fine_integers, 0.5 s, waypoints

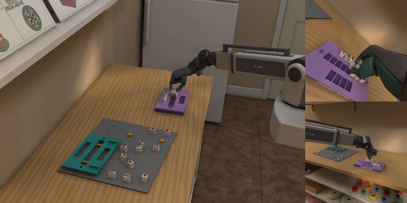R 644 -254 876, 12 2 -99, 98 18 13, 0, tips 16 41 122, 16 74 123, 7 32 71, -8 28 64, -17 31 57. Base. Camera 109 1528 1753, 31 -83 -46, -93 -37 5
64362,-25428,87649,19577,23443,1448,0,1555,4078,12174,1555,7382,12260,652,3237,7068,-753,2850,6434,-1689,3081,5661,0,0,0

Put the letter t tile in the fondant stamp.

64188,-25918,86965,19555,23474,1482,0,1580,4898,11858,1584,6683,12212,650,3235,7067,-774,2821,6372,-1638,3074,5757,0,-1,-1
